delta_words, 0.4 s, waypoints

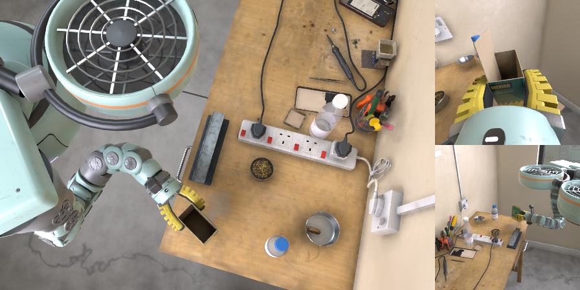R -70 892 118, 70 17 -70, -71 1 -71, 47. Camera 1747, 0 95 32, 100 0 0

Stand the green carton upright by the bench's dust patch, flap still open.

R left 1 down 39 tipaway 0 close 4
